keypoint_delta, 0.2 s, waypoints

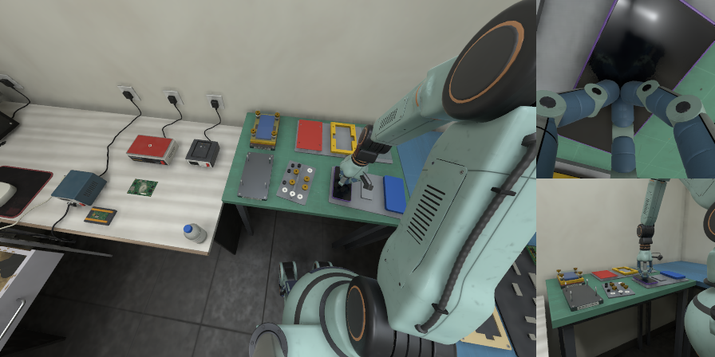R 309 645 351, 0 100 0, -97 0 26, 2, tips 0 -14 146, 7 1 147, -6 1 147. Base. Camera 1503, 0 87 49, 100 0 0

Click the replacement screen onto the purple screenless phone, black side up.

R499503499526500493478500507t500488500i519515499m480515499 B500500500
